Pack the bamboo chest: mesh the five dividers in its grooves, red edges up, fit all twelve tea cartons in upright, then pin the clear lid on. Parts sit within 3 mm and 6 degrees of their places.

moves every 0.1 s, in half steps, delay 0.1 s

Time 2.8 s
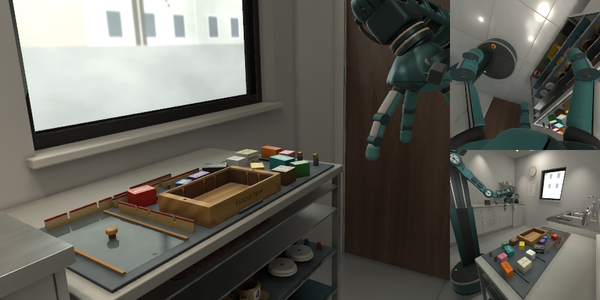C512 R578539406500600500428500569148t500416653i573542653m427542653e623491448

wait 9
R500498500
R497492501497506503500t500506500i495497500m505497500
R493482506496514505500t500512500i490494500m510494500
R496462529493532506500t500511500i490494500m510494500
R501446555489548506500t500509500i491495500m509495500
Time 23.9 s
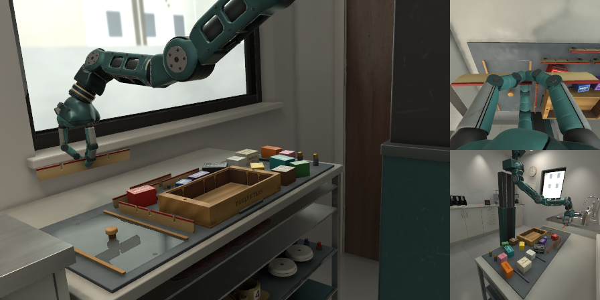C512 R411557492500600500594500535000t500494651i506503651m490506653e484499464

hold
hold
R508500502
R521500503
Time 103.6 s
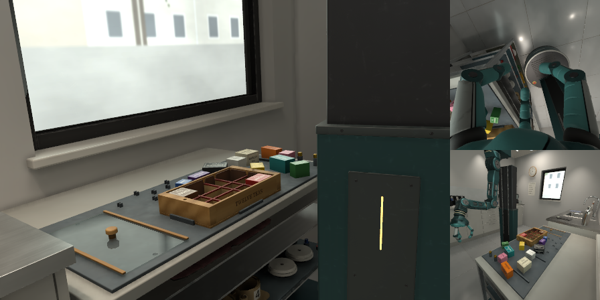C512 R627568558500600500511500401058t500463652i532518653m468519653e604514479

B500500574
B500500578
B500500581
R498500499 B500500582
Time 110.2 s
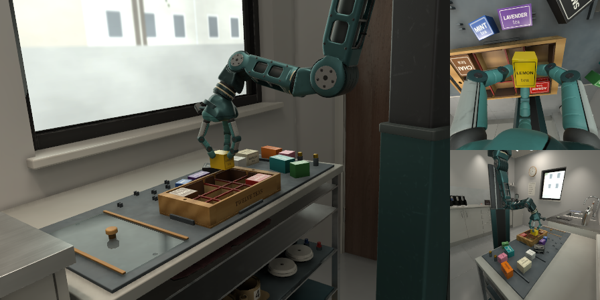C512 R497564517501600501596499526041t500470652i526515652m476514652e564513479

R493512492497494501500i489491495m509494496
R498504499499498502500i489491495m509494496
Ri489491495m509494496
Ri489491495m509494496
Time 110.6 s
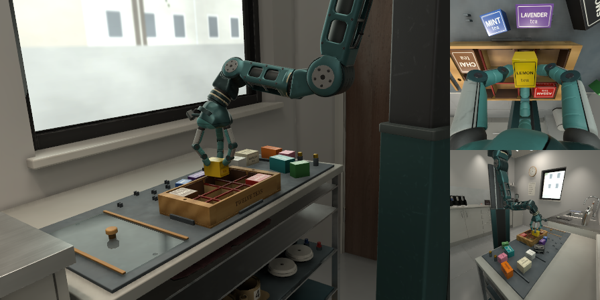C512 R494567514500600500594500534041t500470652i526515652m476514652e563513479

Ri489490495m509494496
Ri489490495m509494496
Ri489490495m509494496
Ri489490495m509494496
Ri489490495m509494496
Ri489490495m509494496
Ri490490495m509494496
R503502497502502501500i490490495m509494496
R506504496504502502500i490490495m509494496
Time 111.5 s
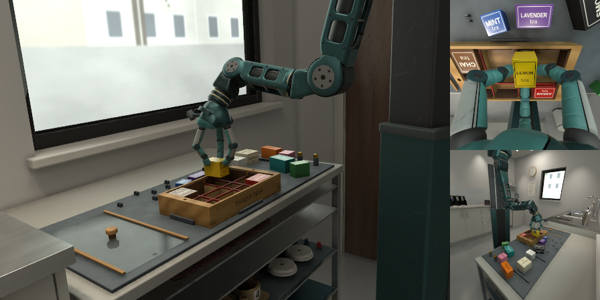C512 R494567514500600500594500534041t500470652i526515652m476514652e563513479

R503508497i490490495m508494496
R501514498i490489495m508494496
R500516500i490489495m508494496
R500516500i490489495m508494497
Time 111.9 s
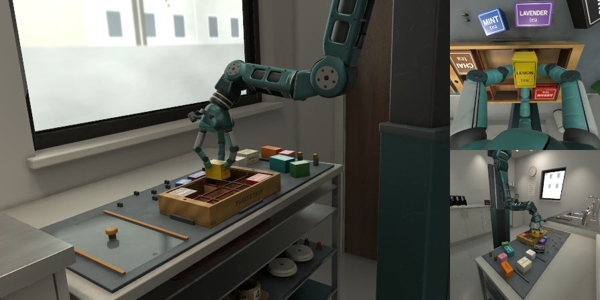C512 R495569513499600501594500533041t500470652i526515652m476514651e565513478

R498512504i490489495m508494497
R498510504i490489495m508494497
R499508502i490489495m508494497
R500508500i490489495m508494497
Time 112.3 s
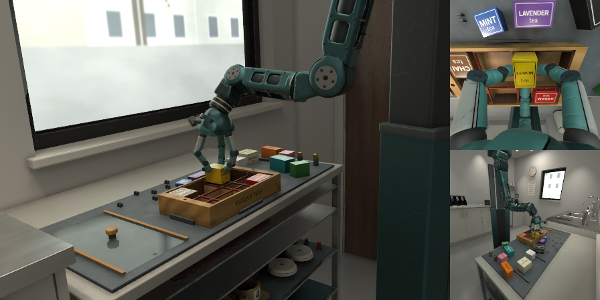C512 R495572514499600501594500533041t500470652i526515652m476514651e564513479

R500506500t500511496i490489495m508494497
R500506500i490489495m508494497
R500506500i490489495m508494497
R500506500i490489495m508494497
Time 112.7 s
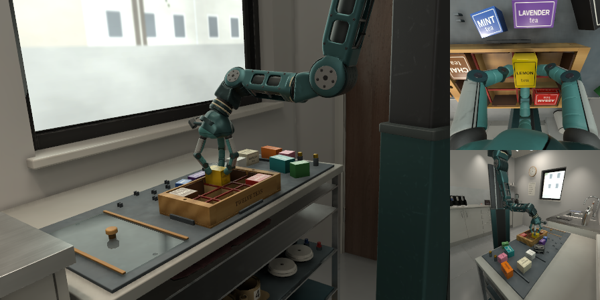C512 R495573514499600501594500533041t500470652i526515652m476514651e564513479

Ri490489495m508494497
Ri490489495m508494497
Ri490489495m508494497
Ri490489495m507494497
Ri490489495m507494497
R500506500i490489495m507494497
R500512500i490488495m507494497
